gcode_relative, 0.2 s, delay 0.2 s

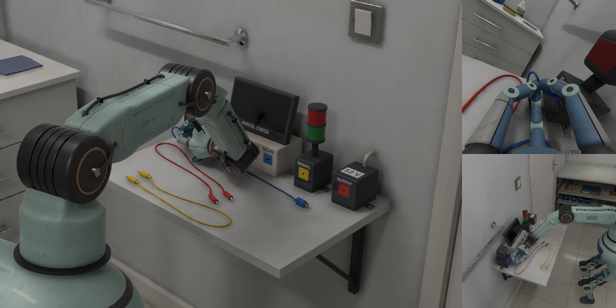R 685 227 825, 40 91 -11, 92 -40 2, 0, tips 0 -5 147, 8 4 146, -9 -2 144. Base. Camera -916 -806 1666, 79 44 -43, 49 -87 1

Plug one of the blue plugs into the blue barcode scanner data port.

G91 G1 X-1.9 Y1.0 Z0.1 A0.0 B0.0 C0.0 S40.2
